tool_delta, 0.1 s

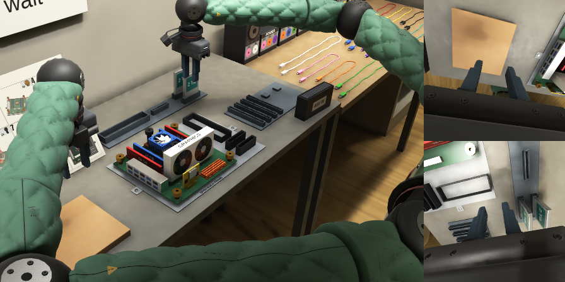R -42 670 1306, 0 100 -1, -76 1 64, 28. L -273 648 819, 1 100 0, 65 0 76, 42. Camera 823, 2 57 82, 100 -3 0

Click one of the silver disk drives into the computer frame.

R460535502499500500500 L500500500
